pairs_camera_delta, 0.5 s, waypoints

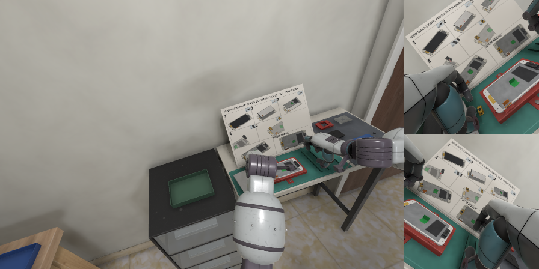R 482 89 801, 13 53 84, -35 -77 54, 27, tips 25 25 134, 25 91 135, 9 54 93. L 244 171 823, 21 68 70, 8 70 -71, 5, tips 24 -38 133, 27 -73 136, 9 -55 82. Camera 729, -21 -76 -61

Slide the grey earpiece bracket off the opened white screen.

R: position x=-58 y=+19 z=+17 rotation rx=-18.6 ry=+4.9 rz=-0.3 grip=+1 thumb thumb_x=+0 thumb_y=+0 thumb_z=+0 index index_x=+0 index_y=+0 index_z=-1 middle middle_x=+0 middle_y=+0 middle_z=+1 | L: position x=-52 y=+3 z=-42 rotation rx=+23.3 ry=-4.8 rz=+5.2 grip=+3 thumb thumb_x=+0 thumb_y=+0 thumb_z=+0 index index_x=-1 index_y=-5 index_z=+0 middle middle_x=+0 middle_y=+0 middle_z=+10
